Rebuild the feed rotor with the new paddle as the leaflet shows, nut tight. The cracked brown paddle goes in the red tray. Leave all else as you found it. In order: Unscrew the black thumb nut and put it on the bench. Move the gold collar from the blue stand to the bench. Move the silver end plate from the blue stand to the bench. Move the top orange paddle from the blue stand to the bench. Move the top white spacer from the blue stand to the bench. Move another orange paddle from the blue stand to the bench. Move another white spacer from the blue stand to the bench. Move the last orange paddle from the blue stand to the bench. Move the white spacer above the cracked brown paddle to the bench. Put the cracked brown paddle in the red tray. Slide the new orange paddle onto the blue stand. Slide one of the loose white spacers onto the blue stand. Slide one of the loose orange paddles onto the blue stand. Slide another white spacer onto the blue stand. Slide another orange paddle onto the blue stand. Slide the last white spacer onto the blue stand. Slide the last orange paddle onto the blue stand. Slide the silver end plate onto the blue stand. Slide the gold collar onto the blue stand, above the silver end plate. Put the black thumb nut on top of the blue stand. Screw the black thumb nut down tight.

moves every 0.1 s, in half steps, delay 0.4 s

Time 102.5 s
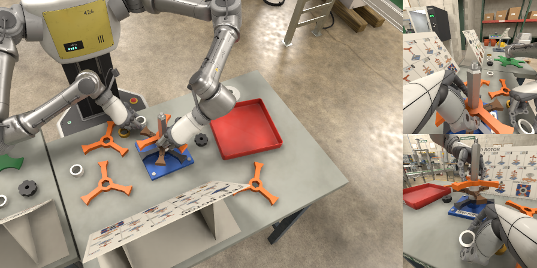C556 R457743427548584526548500412029t513518634i517578635m507548568r489547560e350716387 L482717395454584529552500585028t513482634i516422635m507453580r489456571e528664487

Lt500490499i501512498m500500498r500500498
Rm500499504 Lt501482497i502521495m500500496r500500497
R496496501m500500502r500500501 L496494503t501479496i503522494r500500497
R485478494 L496474503t502477495i504523494m500500497r500500497
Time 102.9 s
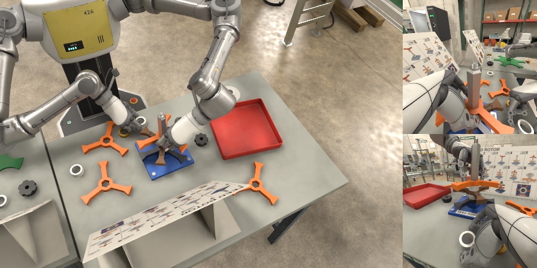C556 R457743427548584526548500412036t513515634i516585635m507548576r489543569e350716387 L482717395454584529552500585027t514480634i516421636m507453580r489456571e528664487

R476454485e474478490 L498448502t501477495i503523494m500500497r500500497
R472434472500498500500 L496432503t502478495m500500497r500500497
R474424457500494500500 L496426503t502478495m500500497r500499497
R480418444500492500500 L498422502t502478495m500500497r500499497e489470495
